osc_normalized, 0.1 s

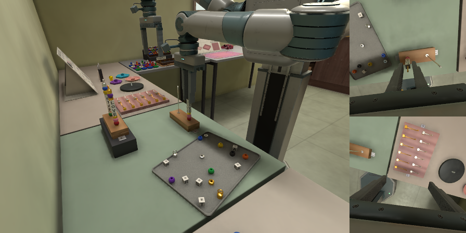R 459 -422 254, 0 0 -100, 0 -100 0, 128. L 532 -71 129, 0 0 -100, -14 -99 0, 26. Base. Camera 970 408 400, -53 -70 -47, -78 62 -4

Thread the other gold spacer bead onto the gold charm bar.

[0.000, 0.000, 0.000, 0.000, 0.000, 0.000, -1.00, 0.007, 0.001, 0.095, 0.000, 0.000, 0.000, 0.59, 0.000, 0.000, 0.000]
